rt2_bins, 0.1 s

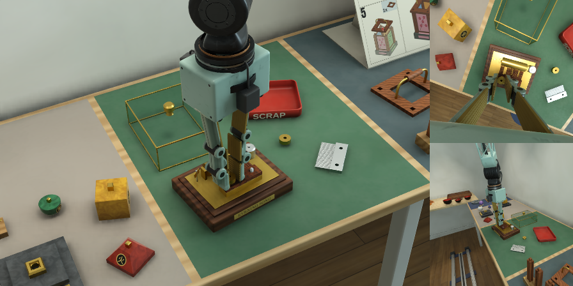R 600 -419 83, 0 0 -100, -96 -29 0, 22. Camera 942 328 862, -30 -69 -66, -91 42 -4

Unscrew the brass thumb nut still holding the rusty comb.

0 128 128 128 128 128 158 255
